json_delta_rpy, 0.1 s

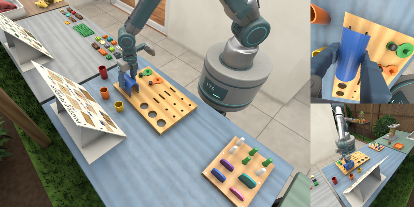R 498 -293 78, 0 2 -100, -100 -1 0, 55. Base. Camera 853 294 729, -41 -47 -78, -76 65 1

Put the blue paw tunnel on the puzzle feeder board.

{"arm": {"position": {"x": 0.0, "y": -0.2, "z": -0.6}, "grip": 0.51}}
